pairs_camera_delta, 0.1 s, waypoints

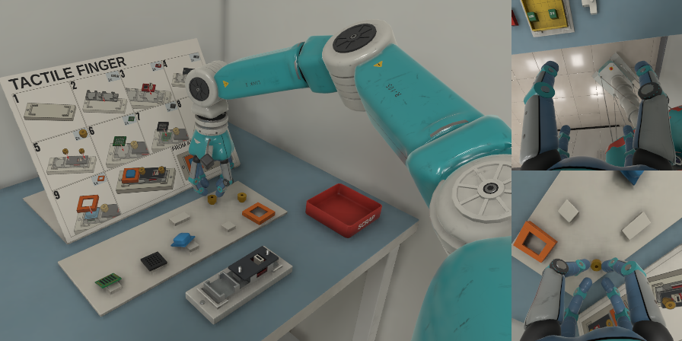R -87 32 903, -4 86 51, -71 -39 59, 27, tips 0 -22 123, 18 0 122, 0 19 122, -19 0 122. L -205 172 234, -4 86 51, 14 -50 85, 126, tips 0 73 123, 73 0 123, 0 -73 123, -73 0 123. Camera 536, 4 -86 -51

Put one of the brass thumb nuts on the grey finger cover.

R: position x=+0 y=+14 z=+7 rotation rx=-0.2 ry=+0.2 rz=-0.2 grip=-1 thumb thumb_x=+0 thumb_y=+2 thumb_z=-1 index index_x=-1 index_y=+0 index_z=-1 middle middle_x=+0 middle_y=-1 middle_z=-1 ring ring_x=+1 ring_y=+0 ring_z=-1 | L: position x=+0 y=+0 z=+0
